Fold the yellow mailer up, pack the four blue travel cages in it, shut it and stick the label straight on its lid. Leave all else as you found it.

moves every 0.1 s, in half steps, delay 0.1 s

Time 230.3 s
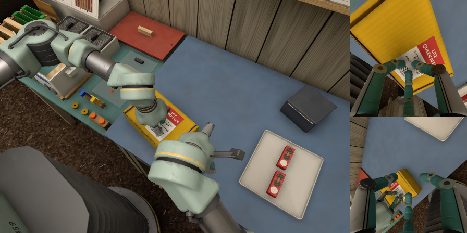C562 R509633297522586545452550428055t500465647i530517646m469518647e528615217 L477660327508599507573489568017t500517647i515493646m486492646e411596355

Lm497497503
L497516500i499495503m497496503
hold
L496510502t500506500i504492502m491493502
L494494505t500514500i514487502m482488502
L488472513t500517500i521483501m476484501
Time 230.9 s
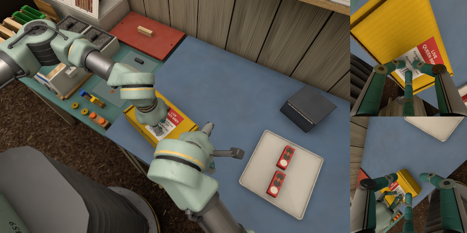C562 R509633297522587545453550427055t500465647i530517646m469518647e528614218 L477660327508599507573489568020t500520647i514492646m485491646e411596355

L476446529i523484501m476485500
L463426550i513494499m488493499
R494496498 L449420569i501503499m502502499
L441426580i496506499m507505500
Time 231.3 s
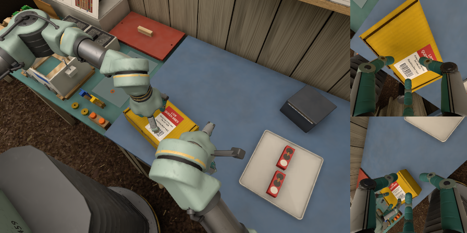C562 R509633297522587545452550427055t500465647i530517646m469518647e528614218 L474652333508599507573489568065t500535647i535476647m462477647e407591358

L436434590m507505500
L436442594
L434446596
L433450595i499501500
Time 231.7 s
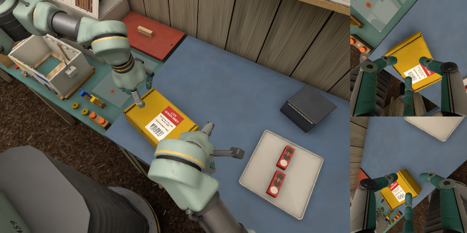C562 R509633297522587545453550427055t500465647i530517646m469518647e528614218 L463641348508599507573489568055t500535647i531482647m469482647e393582365

L435454591
L440462585
L451468570
L462476554
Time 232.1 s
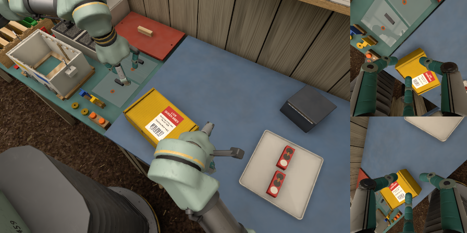C562 R509633297522587545453550427055t500465647i530517646m469518647e528614217 L453634363508599507573489568054t500535647i530482647m469482647e379577369

L477484531
hold
hold
L498498499
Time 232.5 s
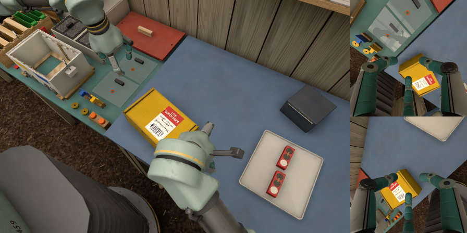C562 R509633297522587545453550427055t500465647i530517646m469518647e528614217 L449631369508599507573489568054t500535647i530482647m469482647e374575370

hold
hold
hold
hold
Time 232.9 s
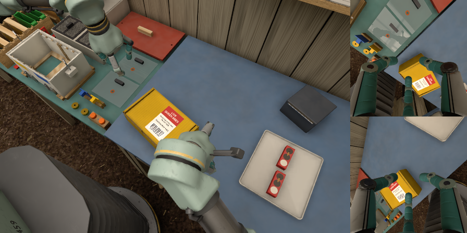C562 R509633297522587545453550427055t500465647i530517646m469518647e528614218 L449631369508599507573489568054t500535647i530482647m469482647e374575370

hold
hold
hold
hold
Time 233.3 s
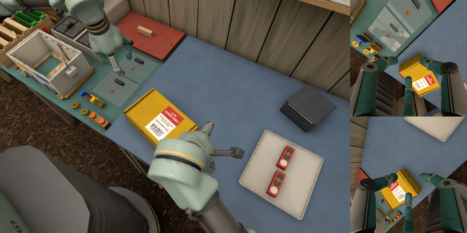C562 R509633297522587545453550427055t500465647i530517646m469518647e528614218 L449631369508599507573489568054t500535647i530482647m469482647e374575370

done
